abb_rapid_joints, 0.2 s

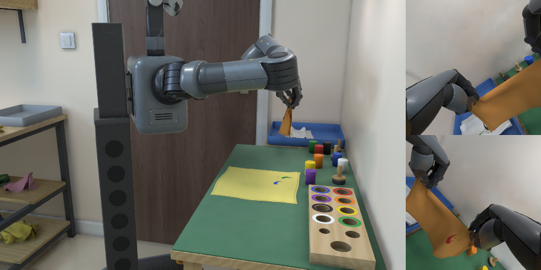R joints 81 60 -58 119 -127 98 -95, 524 -82 966, 18 -5 -98, 95 -27 19, 0, tips 16 48 119, 25 59 124, 6 57 123, -13 54 121. L joints 51 45 -36 115 43 -80 37, 621 78 966, 18 -2 -98, -90 40 -17, 0, tips 15 -50 119, 24 -53 124, 6 -56 125, -13 -49 121. Torso joints 530. Base. Camera -150 -1302 1220, 26 93 -26, 96 -27 -1
T_ROB_R: MoveAbsJ [81.1,60.4,-58.0,118.7,-127.0,98.0,-95.3], vmax, fine, tool0;
T_ROB_R: g_MoveTo 0.0;
T_ROB_R: Set_thumb [16.4,47.6,119.5];
T_ROB_R: Set_index [24.6,59.0,124.1];
T_ROB_R: Set_middle [5.6,57.4,123.3];
T_ROB_R: Set_ring [-13.2,53.8,121.0];
T_ROB_L: MoveAbsJ [50.5,45.4,-35.7,115.4,43.1,-79.6,36.8], vmax, fine, tool0;
T_ROB_L: g_MoveTo 0.0;
T_ROB_L: Set_thumb [15.5,-50.5,119.0];
T_ROB_L: Set_index [24.1,-53.5,124.0];
T_ROB_L: Set_middle [5.6,-55.9,125.4];
T_ROB_L: Set_ring [-12.7,-48.6,121.0];
Set_torso [529.6];
Set_base [0.0,0.0,0.0];

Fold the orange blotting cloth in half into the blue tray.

T_ROB_R: MoveAbsJ [82.8,55.4,-60.3,110.8,-130.1,96.0,-98.6], vmax, fine, tool0;
T_ROB_R: Set_thumb [22.1,74.3,103.2];
T_ROB_R: Set_index [22.6,37.4,114.6];
T_ROB_R: Set_middle [5.6,47.9,119.1];
T_ROB_R: Set_ring [-13.3,53.8,121.0];
T_ROB_L: MoveAbsJ [52.1,44.7,-35.9,108.3,42.9,-76.1,33.6], vmax, fine, tool0;
T_ROB_L: Set_thumb [22.5,-75.6,102.7];
T_ROB_L: Set_index [22.1,-31.9,112.9];
T_ROB_L: Set_middle [5.6,-42.9,118.0];
T_ROB_L: Set_ring [-12.8,-48.6,121.0];
